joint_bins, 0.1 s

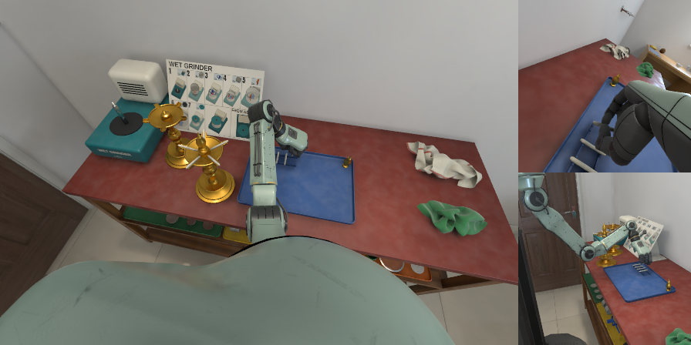R joints -30 30 82 -40 -107 89, 663 184 70, 13 5 -99, 33 -94 0, 0, tips 22 45 128, 25 64 131, 8 53 78, -13 50 69. Torso joints 597. Base. Head 28 57. Camera 92 33 784, 48 26 -84, 47 -88 0

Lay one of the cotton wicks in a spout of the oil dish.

125 128 141 128 125 114 0 128 128 128 128 128 128 128 128 128 128 128 128 128 128 128 128 128 128
